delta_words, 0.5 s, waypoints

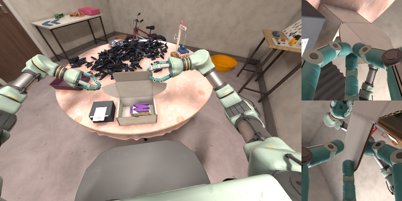R 1 300 448, -97 21 -9, 13 17 -98, 28, tips 0 -21 147, 16 15 147, -22 6 147. L -291 395 456, 81 57 8, 20 -41 89, 4, tips 0 10 146, 9 -5 147, -9 -5 147. Base. Head -8 48. Camera 578, 0 75 67, 100 0 0

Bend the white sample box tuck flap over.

R right 2 down 16 near 14 tipaway 23 ccw 5 tipleft 2 close 6t500500500i502489498m509506498 L left 1 up 1 tipaway 0 close 1t500500500i500500500m500500500 B500500500
